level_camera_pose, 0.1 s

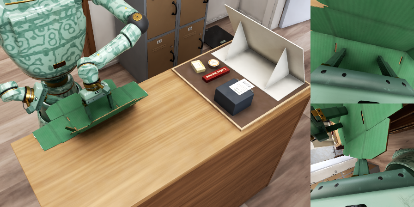R -417 1030 999, 79 54 28, -44 83 -33, 0. L -232 1035 940, 16 96 -22, -80 0 -60, 93. Base. Camera 1052, 0 72 69, 100 0 0
R396757500579554528456583467000 L442759485516596478420500440093 B500500500

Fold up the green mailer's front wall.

R399752496576557532454582465000 L442761485515597479420499440093
